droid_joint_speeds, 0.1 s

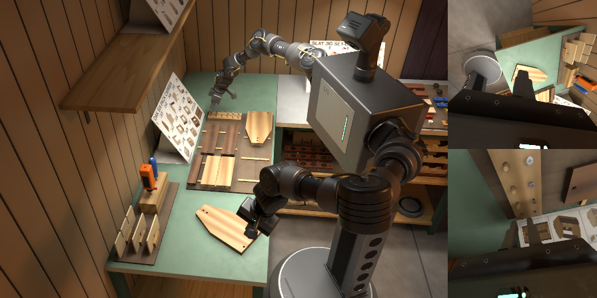R joints 59 81 -113 60 -16 13 -70, 361 -805 66, 34 -15 -93, 41 91 0, 20. L joints 117 41 -124 122 -51 1 30, 500 224 309, 20 -23 -95, 63 -72 31, 0. Torso joints 909. Base. Camera 745 920 1264, -19 -74 -65, -96 27 -3

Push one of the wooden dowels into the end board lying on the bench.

[-0.18, -0.14, 0.00, -0.18, 0.16, 0.07, 0.11, 0.82, 0.00, 0.00, 0.00, 0.00, 0.00, 0.00, 0.00, 1.00, 0.000, 0.000, 0.000, 0.00]
